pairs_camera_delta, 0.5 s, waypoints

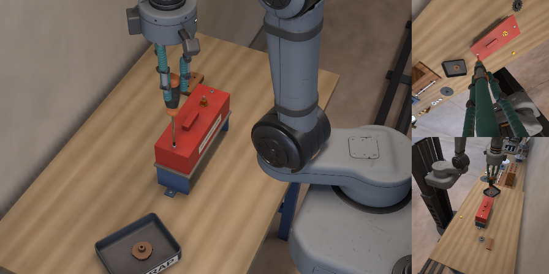R -67 -99 1095, -1 67 74, 33 -70 64, 31. Base. Camera 1059, 0 -67 -74

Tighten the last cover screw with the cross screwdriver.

position x=+0 y=+3 z=+0 rotation rx=-0.5 ry=+45.8 rz=+50.7 grip=-11 | base forward=+0 left=+0 turn_left=+0.0
